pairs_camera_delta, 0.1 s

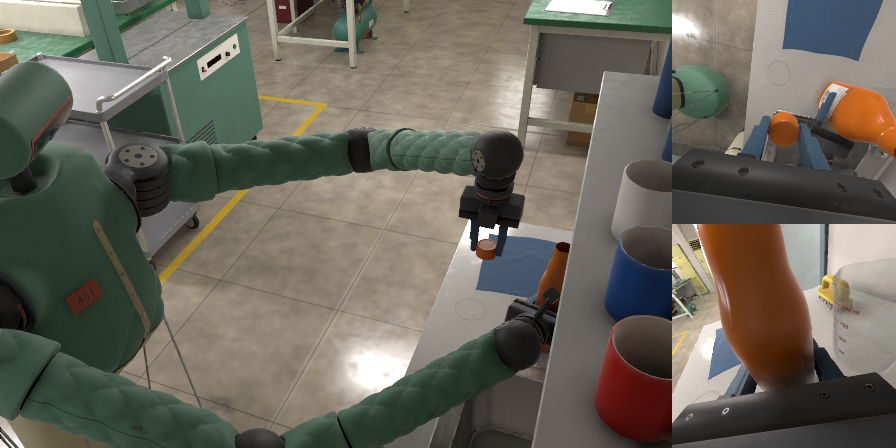R 444 168 1247, 59 -23 77, 80 32 -52, 61. L 297 44 1198, 6 80 60, 91 20 -35, 38. Camera 1006, -7 -80 -60

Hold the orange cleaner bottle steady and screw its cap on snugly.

R: position x=-42 y=-13 z=+16 rotation rx=+0.2 ry=+0.1 rz=-0.2 grip=-10 | L: position x=+19 y=-28 z=-35 rotation rx=-0.5 ry=-8.0 rz=-6.5 grip=-38
